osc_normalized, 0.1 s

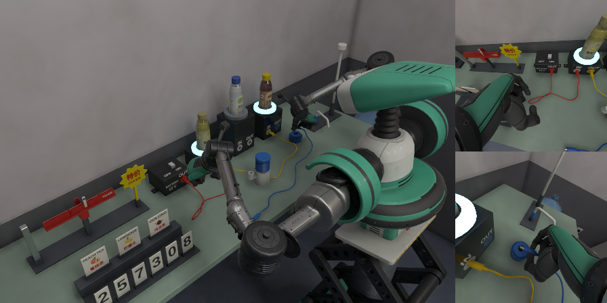R 535 -261 76, 28 -1 -96, -1 -100 0, 2, tips 18 34 106, 19 57 107, 7 45 63, -10 42 56, -22 42 51. L 443 328 193, 6 -40 -91, -87 -47 16, 14, tips 17 -26 106, 17 -68 108, 7 -44 74, -10 -40 66, -22 -40 59. Base. Camera -330 953 1012, 60 -55 -58, -68 -73 -1

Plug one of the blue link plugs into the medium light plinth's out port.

[0.042, 0.000, -0.026, 0.000, 0.000, 0.000, 1.00, 0.000, 0.000, 0.000, 0.000, 0.000, 0.000, 0.000, 0.000, 0.000, 0.000, 0.000, 0.000, 0.000, 0.000, 0.000, 0.000, 0.000, 0.000, 0.000, 0.000, 0.000, 0.69, 0.000, 0.000, 0.000, 0.000, 0.000, 0.000, 0.000, 0.000, 0.000, 0.000, 0.000, 0.000, 0.000, 0.000, 0.000, 0.000, 0.000, 0.000]
